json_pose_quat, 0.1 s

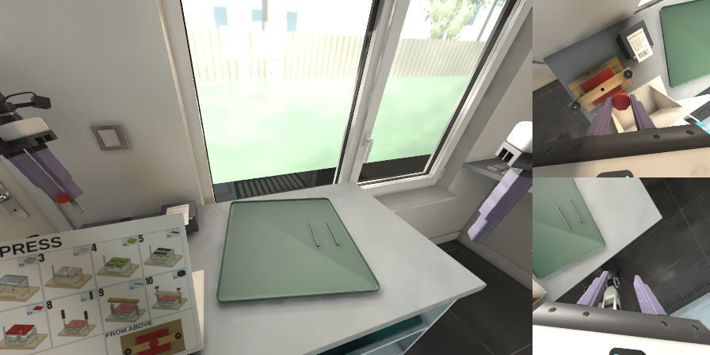R 361 -354 305, 0 1 -100, -48 -88 -1, 60. L 507 493 270, 0 -23 -97, -3 -97 23, 41. Base. Camera 160 3 527, 86 3 -51, 3 -100 0
{"right": {"position": [0.361, -0.354, 0.305], "rotation": [0.004, -0.969, 0.246, 0.000], "gripper": 0.060}, "left": {"position": [0.507, 0.493, 0.270], "rotation": [0.114, 0.993, -0.013, 0.003], "gripper": 0.041}, "base": [0.000, 0.000, 0.000]}

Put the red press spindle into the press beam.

{"left": {"position": [0.512, 0.513, 0.245], "rotation": [0.071, 0.996, 0.057, -0.004], "gripper": 0.030}}
